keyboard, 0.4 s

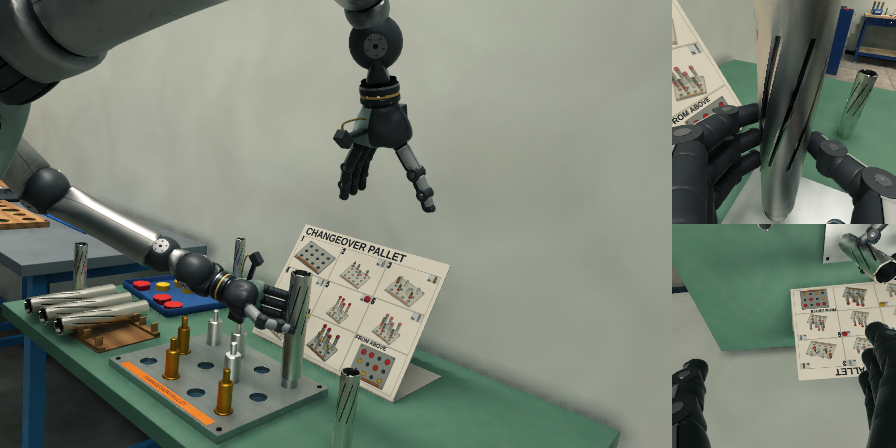R 95 98 876, 23 94 26, -75 0 66, 126, tips 0 -75 145, 23 74 147, 0 74 147, -23 74 147. L -37 380 1003, 91 23 -34, -36 2 -93, 34, tips 0 26 144, 23 -25 146, 0 -25 147, -23 -25 146. Base. Camera 524, 2 18 98, 99 -12 0

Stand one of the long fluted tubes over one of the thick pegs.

L> f21 x15
